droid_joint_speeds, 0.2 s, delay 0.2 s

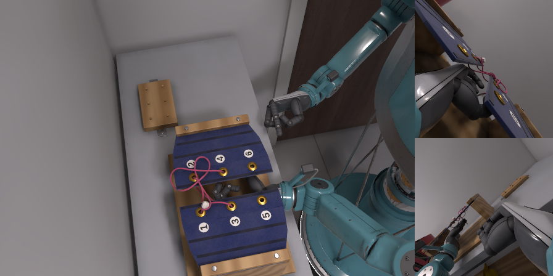R joints -23 27 -18 99 7 28 96, 351 -157 813, 45 89 0, 89 -45 1, 0, tips 21 44 80, 18 47 124, 6 44 74. L joints 45 7 -97 67 113 66 37, 529 -60 848, 61 -79 11, -79 -61 0, 13, tips 17 -28 107, 18 -67 108, 6 -43 74. Torso joints 303. Base. Camera 636 326 1674, -11 -51 -85, -97 25 -3

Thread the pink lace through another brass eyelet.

[0.00, 0.00, 0.00, 0.00, 0.00, 0.00, 0.00, 1.00, 0.000, 0.000, 0.000, 0.000, 0.000, 0.000, 0.000, 0.000, 0.000, 0.00, 0.01, 0.00, 0.01, 0.00, 0.00, -0.01, 0.87, 0.000, 0.000, 0.000, 0.000, 0.000, 0.000, 0.000, 0.000, 0.000, 0.000, 0.000, 0.000, 0.00]
